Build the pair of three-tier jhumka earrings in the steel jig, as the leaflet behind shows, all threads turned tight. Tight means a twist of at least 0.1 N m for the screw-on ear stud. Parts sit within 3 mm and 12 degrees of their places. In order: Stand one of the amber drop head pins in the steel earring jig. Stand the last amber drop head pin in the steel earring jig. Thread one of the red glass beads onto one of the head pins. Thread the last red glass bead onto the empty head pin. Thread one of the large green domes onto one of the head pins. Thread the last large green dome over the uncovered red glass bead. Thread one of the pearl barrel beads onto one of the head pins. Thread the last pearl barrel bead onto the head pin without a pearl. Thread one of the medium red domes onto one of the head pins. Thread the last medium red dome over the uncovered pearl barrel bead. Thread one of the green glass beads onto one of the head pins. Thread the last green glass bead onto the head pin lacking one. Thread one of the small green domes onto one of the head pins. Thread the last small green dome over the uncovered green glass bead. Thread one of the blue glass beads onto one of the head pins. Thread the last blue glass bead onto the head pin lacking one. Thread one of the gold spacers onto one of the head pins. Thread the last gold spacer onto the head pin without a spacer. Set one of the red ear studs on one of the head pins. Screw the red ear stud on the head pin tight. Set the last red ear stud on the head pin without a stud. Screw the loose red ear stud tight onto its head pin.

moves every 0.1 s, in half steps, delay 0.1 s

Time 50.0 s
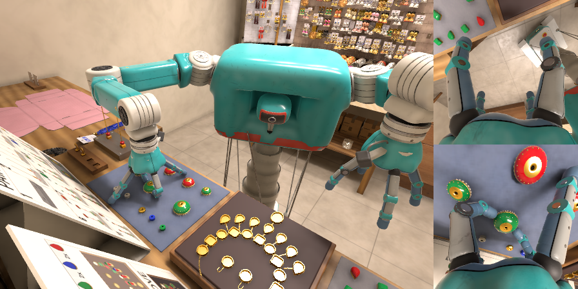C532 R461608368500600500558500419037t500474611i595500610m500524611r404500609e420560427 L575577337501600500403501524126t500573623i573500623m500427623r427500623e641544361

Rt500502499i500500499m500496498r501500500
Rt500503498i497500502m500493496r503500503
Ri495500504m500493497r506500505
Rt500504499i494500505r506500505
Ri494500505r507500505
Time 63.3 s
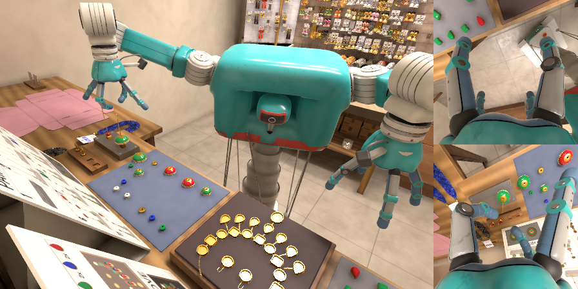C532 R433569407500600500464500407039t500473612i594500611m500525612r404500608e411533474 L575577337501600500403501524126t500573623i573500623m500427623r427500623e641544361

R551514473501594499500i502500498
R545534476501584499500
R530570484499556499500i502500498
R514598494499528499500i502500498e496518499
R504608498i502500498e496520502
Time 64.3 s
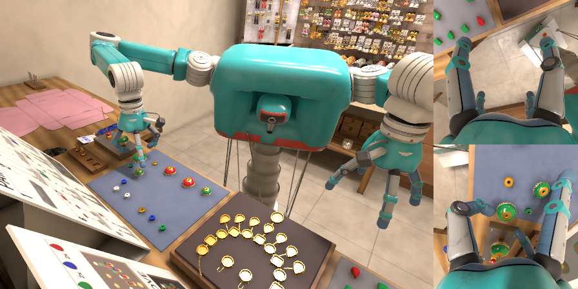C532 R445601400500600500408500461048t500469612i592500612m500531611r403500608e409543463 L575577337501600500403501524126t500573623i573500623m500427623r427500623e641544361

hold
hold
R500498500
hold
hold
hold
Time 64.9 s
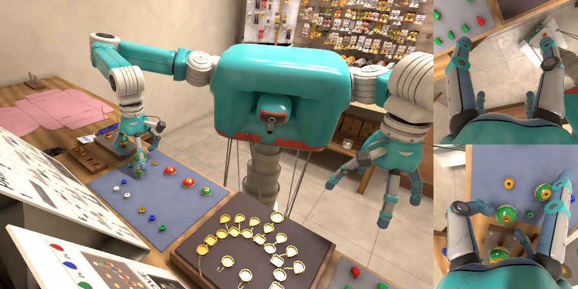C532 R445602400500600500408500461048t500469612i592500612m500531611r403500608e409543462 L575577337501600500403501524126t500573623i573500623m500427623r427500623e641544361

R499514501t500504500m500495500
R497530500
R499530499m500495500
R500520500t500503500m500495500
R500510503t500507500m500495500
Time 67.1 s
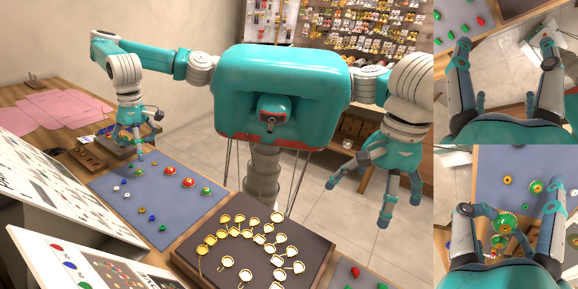C532 R445591400500600500408500461034t500476611i584500618m500523611r416500618e409540463 L575577337501600500403501524126t500573623i573500623m500427623r427500623e641544361

R468404527500460500500
R440442549500428500500r499500499
R425474559500412500500
R423490560499408501500
R422498557500406503500
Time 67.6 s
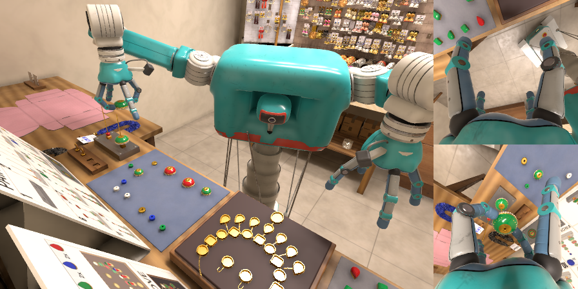C532 R434570408500600500435500424034t500476611i581500620m500523611r418500619e411533475 L575577337501600500403501524126t500573623i573500623m500427623r427500623e641544361

R424502558500406503500
R433508551501420501500
R455518535501444501500e515492540
R476522518500468500500e507500519
R491514508499486501500
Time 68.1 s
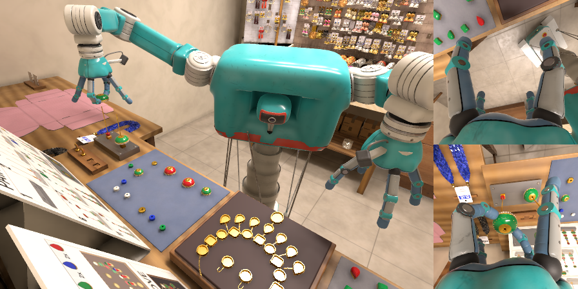C532 R416572422500600500503500400034t500476611i581500620m500523611r419500620e417528494 L575577337501600500403501524126t500573623i573500623m500427623r427500623e641544361

R497506503
R501502501
hold
hold
hold
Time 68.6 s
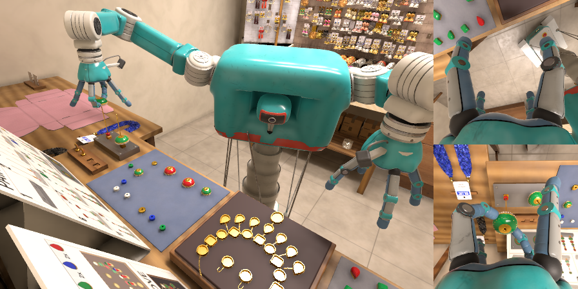C532 R414575422500600500509500400034t500476611i581500620m500523611r419500620e417528495 L575577337501600500403501524126t500573623i573500623m500427623r427500623e641544361

R501498501
R503500500
R503502500501500499500
R500506500
R499508501
R501508501
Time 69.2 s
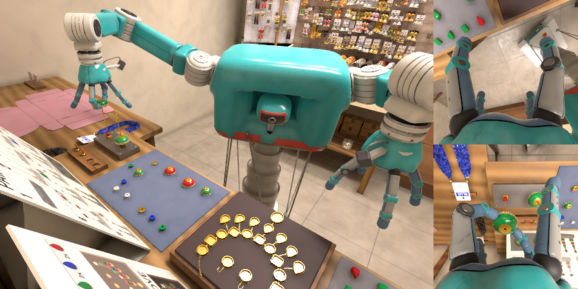C532 R415576422500600501509500400034t500476611i581500620m500523611r419500620e417528494 L575577337501600500403501524126t500573623i573500623m500427623r427500623e641544361

R501504501
hold
hold
R500498503
hold
R501504501
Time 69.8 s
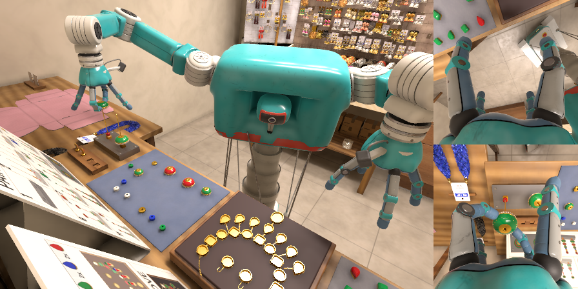C532 R415577422500600500509500400034t500476611i581500620m500523611r419500620e417528495 L575577337501600500403501524126t500573623i573500623m500427623r427500623e641544361

R500518500
R500536500
R500558503
R500564503
R500550500
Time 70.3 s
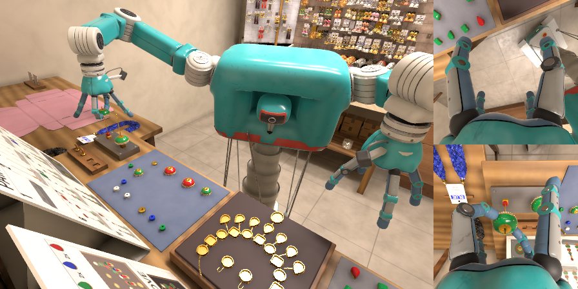C532 R415586422500600501510501400034t500476611i581500620m500523611r419500620e417528494 L575577337501600500403501524126t500573623i573500623m500427623r427500623e641544361

R501530501
hold
hold
R500496500
R500498500
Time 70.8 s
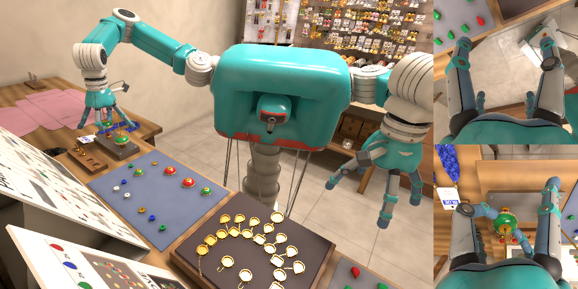C532 R415594422500600500509500400034t500476611i581500620m500523611r419500620e417528494 L575577337501600500403501524126t500573623i573500623m500427623r427500623e641544361

Rt500503500m500496500r497500498
Rt500495506i501500500m500506508r499500500
Rt500477513i498500500m500526514r504500501
Rt500458512i493500503m500543512r506500503
Rt500460506i493500503m500542505r507500503
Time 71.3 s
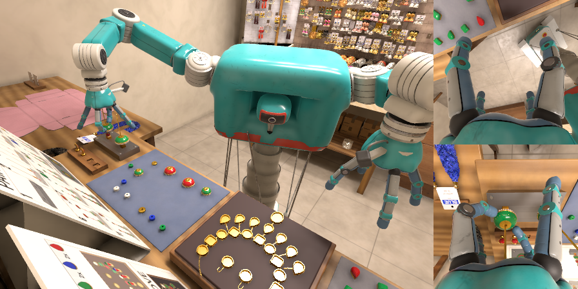C532 R415594422500600500510500400047t500470618i580500621m500530618r420500621e417528494 L575577337501600500403501524126t500573623i573500623m500427623r427500623e641544361

Rt500476500i495500502
Rt500488498m500513497r503500501
hold
hold
R501484501t500508500i493500500m500493500r508500500
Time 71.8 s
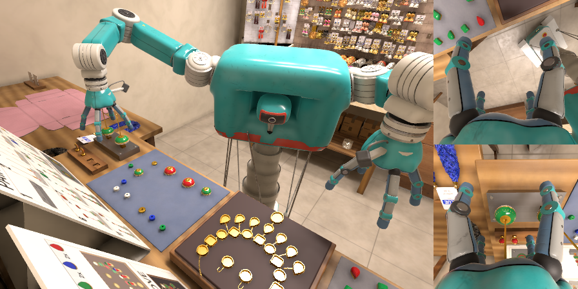C532 R415594422500600500510500400126t500428624i573500623m500572623r427500624e417528494 L575577337501600500403501524126t500573623i573500623m500427623r427500623e641544361

R501468501t500512500i488500500m500488500r512500500
R499444501
R499424501t500508499i490500499m500490499r509500499
R501412501t500506499i490500499m500490499r510500499
R504412496500498500500t500505500i489500500m500489500r510500500
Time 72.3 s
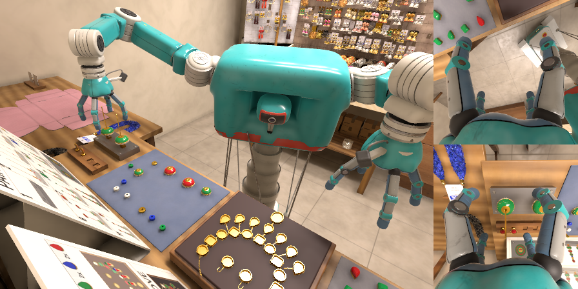C532 R415583422500600500510500400106t500440624i560500624m500560623r440500624e418527495 L575577337501600500403501524126t500573623i573500623m500427623r427500623e641544361

R515434471500494500500t500505500i488500500m500488500r511500500
R528460439500490500500t500507500i488500500m500488500r512500500
R543484404500486500500t500508500i488500500m500488500r511500500
R553504384500482500500t500508500i488500500m500488500r512500500e471540364
R557522379500480500500t500508500i488500500m500488500r512500500e486536362
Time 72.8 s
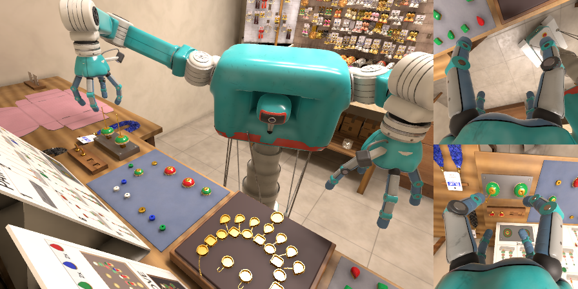C532 R420568409500600500517500401080t500450623i543500623m500543623r456500623e412532479 L575577337501600500403501524126t500573623i573500623m500427623r427500623e641544361

R556536384500480500500t500508500i488500500m500488500r512500500
R551560392500480500500t500511500i488500500m500488500r512500500
R547578400497480500500t500512500i488500500m500488500r513500500
R542588408497480500500t500512500i494500500m500495500r511500500
R538586419497482500500t500513500i494500500m500495500r506500500
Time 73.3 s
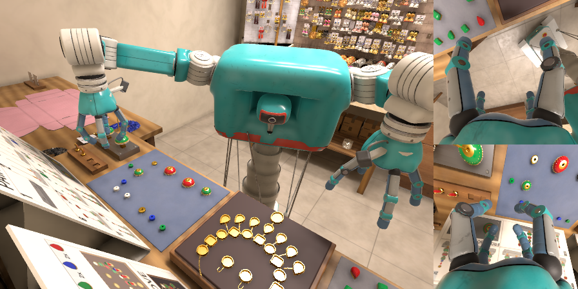C532 R435582378500600501535501406049t500464624i527500624m500526623r472500624e412543446 L575577337501600500403501524126t500573623i573500623m500427623r427500623e641544361

R525570448499490501500t500508499i498500499m500498499r502500499
R512550478500496500500t500504498i491500497m500491497r508500497
R504528496t500504500i498500500m500498500r501500500
R501512501t500502499i497500499m500498499r503500499
R501502501t500505499i495500498m500495498r505500498
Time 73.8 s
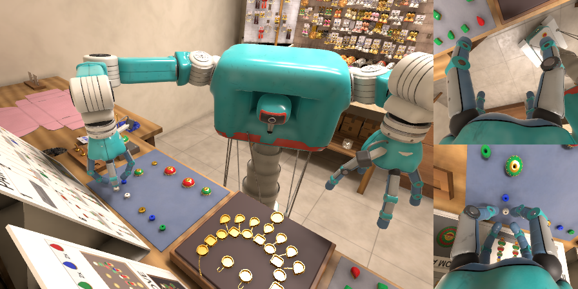C532 R440599366500600501543501410029t500476622i518500622m500519622r482500622e416552434 L575577337501600500403501524126t500573623i573500623m500427623r427500623e641544361

R501500501t500502501i501500501m500501501r499500501
R500498503t500501500i499500500m500499500r501500500
Rt500504499i495500498m500495498r505500498
Rt500500501i503500501m500502501r497500501
Rt500500501
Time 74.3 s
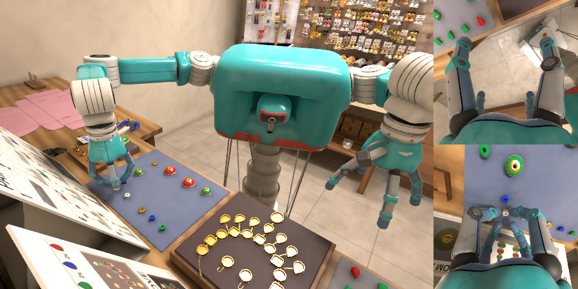C532 R440600366500600501543500410023t500480622i517500622m500517622r484500622e416553434 L575577337501600500403501524126t500573623i573500623m500427623r427500623e641544361

R500500500t500501501i500500502m500501502r500500502
R500512500t500505500i497500501m500497501r503500501
R499524501499498501500r505500500
R500524503t500505500i495500500m500495500r505500500
R500516503t500505500i495500500m500495500r506500500
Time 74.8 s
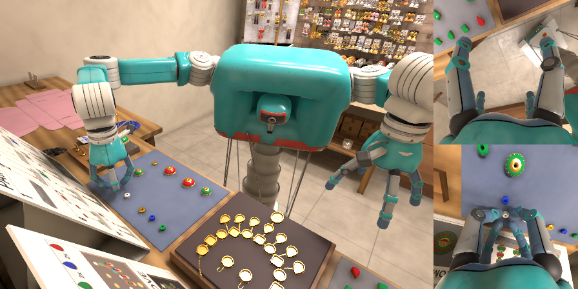C532 R440603366500600500543500410019t500484623i516500623m500516623r484500623e416554434 L575577337501600500403501524126t500573623i573500623m500427623r427500623e641544361

R501508501t500505500i494500500m500495500r505500500
Rt500505500i494500500m500495500r506500500
Rt500501499i498500499m500498499r502500499
Rt500504498i493500496m500493496r508500496
Rt500505496i491500494m500490494r510500494
